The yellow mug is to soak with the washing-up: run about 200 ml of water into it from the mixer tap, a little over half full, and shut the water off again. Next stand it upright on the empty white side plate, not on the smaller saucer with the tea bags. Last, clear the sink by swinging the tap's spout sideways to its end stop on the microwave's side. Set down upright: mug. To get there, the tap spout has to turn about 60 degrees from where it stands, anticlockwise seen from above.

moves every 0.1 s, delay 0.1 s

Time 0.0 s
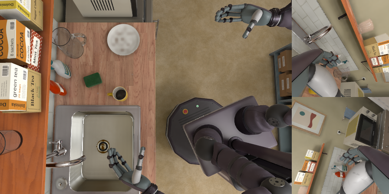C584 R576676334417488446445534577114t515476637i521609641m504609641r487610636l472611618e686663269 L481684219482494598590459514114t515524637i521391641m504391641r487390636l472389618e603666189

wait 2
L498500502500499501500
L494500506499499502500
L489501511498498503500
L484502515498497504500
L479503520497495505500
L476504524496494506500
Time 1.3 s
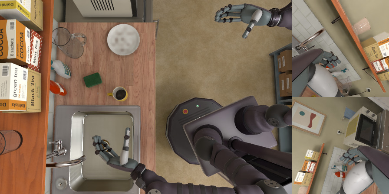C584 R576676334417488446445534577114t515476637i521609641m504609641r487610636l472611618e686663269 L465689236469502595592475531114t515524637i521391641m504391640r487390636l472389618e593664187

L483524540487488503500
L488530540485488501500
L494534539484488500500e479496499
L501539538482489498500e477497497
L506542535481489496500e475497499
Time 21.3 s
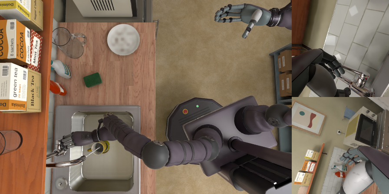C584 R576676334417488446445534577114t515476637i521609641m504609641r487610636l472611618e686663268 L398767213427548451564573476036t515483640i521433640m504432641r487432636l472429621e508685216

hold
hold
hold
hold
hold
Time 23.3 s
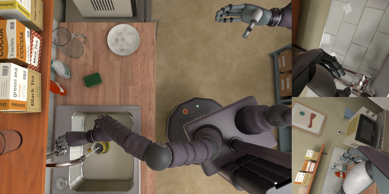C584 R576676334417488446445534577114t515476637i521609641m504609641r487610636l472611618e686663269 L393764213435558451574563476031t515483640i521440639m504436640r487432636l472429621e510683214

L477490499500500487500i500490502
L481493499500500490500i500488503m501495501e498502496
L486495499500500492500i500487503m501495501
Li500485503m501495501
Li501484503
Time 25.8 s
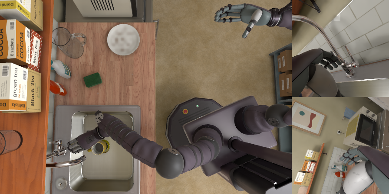C584 R576676334417488446445534577114t515476637i521609641m504609641r487610636l472611618e686663269 L414772218450585486570550551105t515518639i521398640m504398641r487398636l472395620e519675210

L521524476520488502500
L522525477520488502500
L522525477520488503500
L522524478520488503500
L522524477520488502500
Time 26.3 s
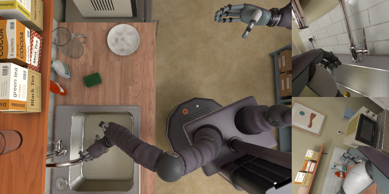C584 R576676334417488446445534577114t515476637i521609641m504609641r487610636l472611618e686663269 L423783209447585502557533576105t515518639i521398640m504398641r487398636l472395620e519675207

L522524477520488502500
L522525476519488502500
L522525478519488502500
L520523480518489502500
L517520483516490502500
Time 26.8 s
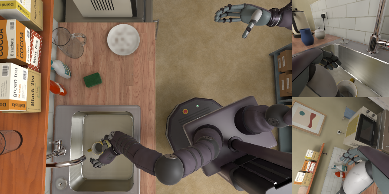C584 R576676334417488446445534577114t515476637i521609641m504609641r487610636l472611618e686663269 L431793201443581516542512590105t515518639i521398640m504398641r487398636l472395620e519676205

L513514486511493502500
L509510491507495501500
L505504495
R502500500 L503501498502499500500
hold
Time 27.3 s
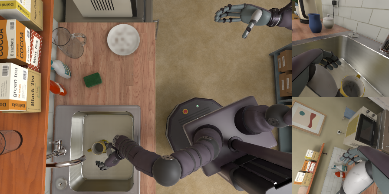C584 R576676334417488446445534577114t515476637i521609641m504609641r487610636l472611618e686663269 L435799197440577522534500594105t515518639i521398640m504398641r487398636l472395620e517677204

hold
L501499500
L501500500
L500503500
L498508501
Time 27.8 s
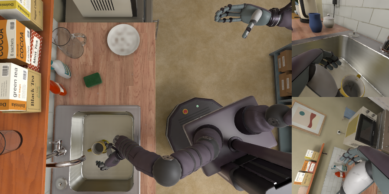C584 R576676334417488446445534577114t515476637i521609641m504609641r487610636l472611618e686663269 L435799197440577522534500594105t515518639i521398640m504398641r487398636l472395620e517677204

L495517502e484514499
L493525503t500495500i500506500m500505500r500505500l500506500
R501499499 L490529504
L487529505t500495500i500505500m500505500r500505500
L485526506t500496501i500503501m500501500
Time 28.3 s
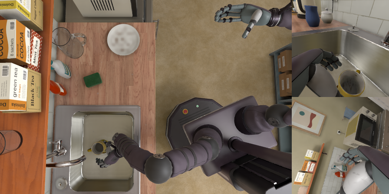C584 R576676334417488446445534577114t515476637i521609641m504609641r487610636l472611618e686663269 L431809198440577522534500594094t515513640i521404640m504403641r487403636l472401620e508685204

L485523506t500499500i500501500m500502500
L487518505
L490512503
L495506501
hold
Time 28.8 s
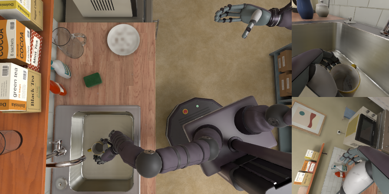C584 R576676334417488446445534577114t515476637i521609641m504609641r487610636l472611618e686663269 L426817200440577522534499594092t515511640i521405640m504405641r487404636l472401620e501693206

hold
Lt500495500i500506500m500505500r500505500l500506500
hold
Lt500495500i500506500m500505500r500505500l500506500
Lt499495500i500506500m500505500r500505500l500506500
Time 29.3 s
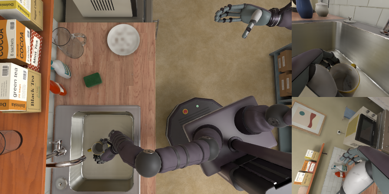C584 R576676334417488446445534577114t515476637i521609641m504609641r487610636l472611618e686663269 L426817200440577522534500594081t516506640i521411640m504410641r487409636l472408620e501693206

L501499500t499495500i500505500m500505500r500505500l500506500
Lt500495500i500505500m500505500r500505500l500506500
Lt500496500i500505500m500505500r500505500l500506500
Lt500501500i500500501m500505500r500505500l500506500
Lt500493500i500503500m500502499r500505500l500502500
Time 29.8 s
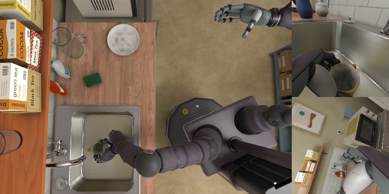C584 R576676334417488446445534577114t515476637i521609641m504609641r487610636l472611618e686663269 L426817201440577522534500594071t515502640i521416640m504416641r488416636l472417620e501693206

Lt501476500i499511499m500505499
Lt502460496i499520497m500509498
Lt502458495i499522496m500512498
Lt502459493i499524495m500514497r500506499l500502500
Li499525495m500515497
